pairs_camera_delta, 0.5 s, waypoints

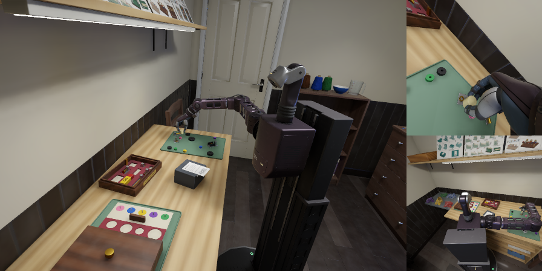R -136 -32 1468, -3 90 43, -100 -7 6, 15, tips 12 25 105, 21 53 106, 5 53 105, -8 34 50, -18 34 45. Base. Camera 669, 8 -91 -41

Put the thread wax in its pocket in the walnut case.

position x=-62 y=+43 z=-109 rotation rx=+0.8 ry=-11.4 rz=-7.9 grip=-15 thumb thumb_x=+2 thumb_y=+9 thumb_z=-2 index index_x=-1 index_y=-6 index_z=-1 middle middle_x=+0 middle_y=-3 middle_z=-1 ring ring_x=+0 ring_y=+0 ring_z=-1 little little_x=+0 little_y=+1 little_z=-1 | base forward=+0 left=+0 turn_left=+0.0
